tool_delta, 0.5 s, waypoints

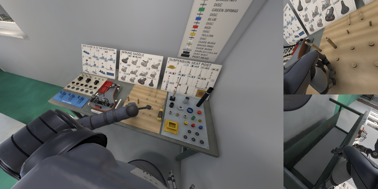R 233 747 -11, 52 30 80, -86 22 47, 96, tips 15 -12 123, 21 106 124, 4 106 125, -13 107 122, -28 104 102. L -58 647 384, 0 100 0, 20 0 -98, 0, tips 18 -35 106, 19 -55 108, 6 -43 66, -10 -41 58, -21 -40 53. Head 32 49. Camera 1449, 0 75 66, 100 0 0

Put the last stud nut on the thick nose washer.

R500500500t500500500r500500500 L479446452500500488500t501495498i501505498m500499497r499498498l500499498
